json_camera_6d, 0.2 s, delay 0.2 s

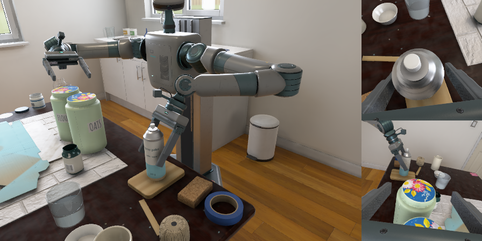R -451 -186 1041, 55 64 -54, -79 18 -59, 128. L -99 118 839, -44 90 1, -62 -31 72, 100. Camera 562, -2 -91 -42
{"right": {"position": [-0.451, -0.186, 1.041], "rotation": [0.281, -0.747, -0.602, -0.786, 0.180, -0.591], "gripper": 0.128}, "left": {"position": [-0.099, 0.118, 0.839], "rotation": [-0.649, -0.313, -0.693, -0.619, -0.314, 0.720], "gripper": 0.100}}

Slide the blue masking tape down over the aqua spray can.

{"right": {"position": [-0.451, -0.186, 1.041], "rotation": [0.282, -0.748, -0.601, -0.786, 0.179, -0.592], "gripper": 0.128}, "left": {"position": [-0.089, 0.103, 0.840], "rotation": [-0.640, -0.307, -0.704, -0.632, -0.310, 0.710], "gripper": 0.128}}
